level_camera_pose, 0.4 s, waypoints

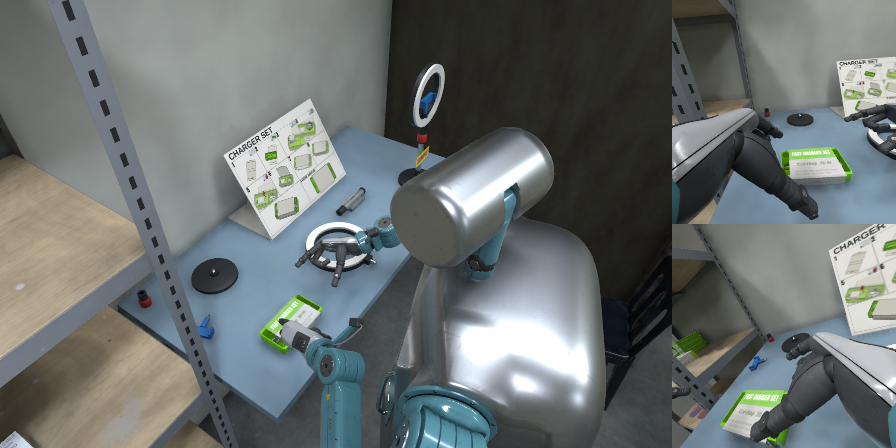R -64 927 842, -53 39 -75, -82 0 57, 72, tips 15 -12 123, 16 106 123, 6 44 74. L -87 907 650, 3 75 66, 94 20 -28, 70, tips 15 13 123, 16 -101 125, 7 -44 74. Base. Camera 1037, -1 67 74, 100 1 0
R484732460447539425418500557072t500500500i500500500m500500500 L478727412503575566594520472070t500500500i500500500m500500500 B500500500

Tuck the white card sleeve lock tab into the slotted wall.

R484732460446539425419500558072t500499500 L478726412503575566594521472070t500499500i500495498
